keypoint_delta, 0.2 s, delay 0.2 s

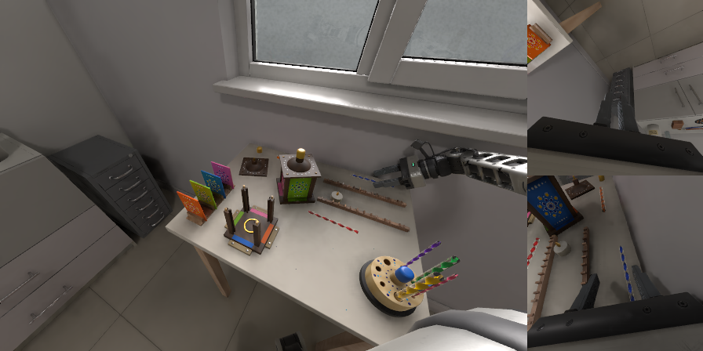R 410 437 455, -69 64 34, 44 0 90, 58. L -445 225 159, -19 88 43, -92 -1 -39, 12. Base. Camera 472, 0 68 73, 100 0 0

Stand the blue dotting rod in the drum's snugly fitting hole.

R500500500500500500500500500 L446499477507485531510484524
